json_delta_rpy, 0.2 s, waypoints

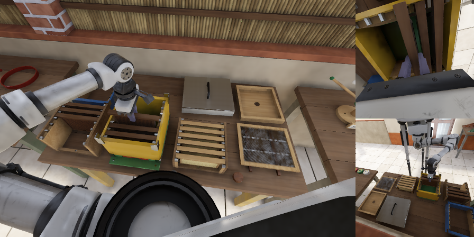R 644 55 207, 1 4 -100, -93 38 0, 20. Base. Head -15 54. Camera 241 -18 709, 56 -15 -81, -26 -97 0

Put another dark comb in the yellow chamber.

{"arm": {"position": {"x": -0.5, "y": -1.9, "z": -26.0}, "rotation": {"roll": -0.1, "pitch": -0.5, "yaw": 0.0}, "grip": 0.00}, "base": {"forward": 0.0, "left": 0.1, "turn_left": 0.0}}
